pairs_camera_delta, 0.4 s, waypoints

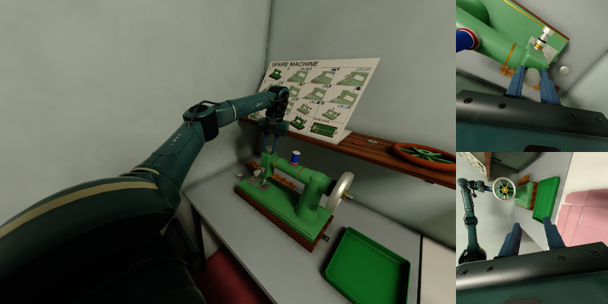R 595 314 105, -38 -10 92, 59 74 33, 39. L 173 -15 632, -1 88 47, -84 -26 47, 27. Base. Head 50 29. Camera 1357, 0 -88 -48

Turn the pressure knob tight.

R: position x=+0 y=+0 z=+1 rotation rx=+0.1 ry=+0.0 rz=+0.0 | L: position x=+0 y=-1 z=+3 rotation rx=+0.5 ry=+5.9 rz=+2.7 grip=-6 | base forward=+0 left=+0 turn_left=+0.0 | head pan=-0.1 tilt=+0.0
